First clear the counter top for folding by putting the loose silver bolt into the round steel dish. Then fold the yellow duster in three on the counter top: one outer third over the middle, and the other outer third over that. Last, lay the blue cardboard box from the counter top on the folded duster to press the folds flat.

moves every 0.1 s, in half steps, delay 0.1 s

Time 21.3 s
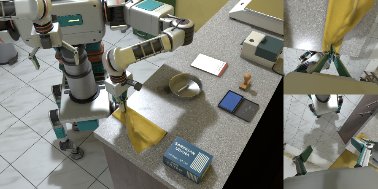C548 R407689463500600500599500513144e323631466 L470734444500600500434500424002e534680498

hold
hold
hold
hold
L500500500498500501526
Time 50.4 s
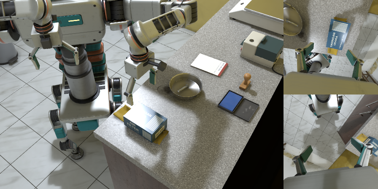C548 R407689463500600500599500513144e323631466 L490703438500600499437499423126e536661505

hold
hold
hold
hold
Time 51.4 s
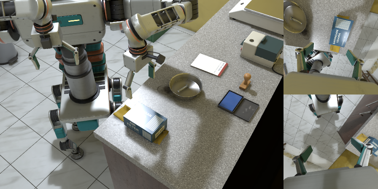C548 R407689463500600500599500513144e323631466 L489700442500600500437500423126e537659508

done
